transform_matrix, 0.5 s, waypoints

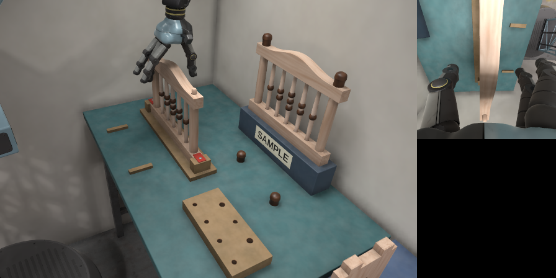R 672 -28 275, -7 1 -100, -99 13 7, 131, tips 0 -76 182, 30 107 170, 0 78 183, -30 110 168. Base. Camera 145 -923 758, 49 64 -59, 81 -59 4
matrix: -0.125 -0.990 -0.070 0.672 -0.992 0.125 0.006 -0.028 0.003 0.070 -0.998 0.275; gripper: 0.131; thumb: 0.000 -0.076 0.182; index: 0.030 0.107 0.170; middle: 0.000 0.078 0.183; ring: -0.030 0.110 0.168
base: 0.000 0.000 0.000

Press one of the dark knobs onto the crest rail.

matrix: -0.126 -0.990 -0.070 0.672 -0.992 0.126 0.006 -0.028 0.002 0.070 -0.998 0.285; gripper: 0.152; thumb: 0.000 -0.088 0.176; index: 0.030 0.125 0.157; middle: 0.000 0.085 0.178; ring: -0.030 0.125 0.157
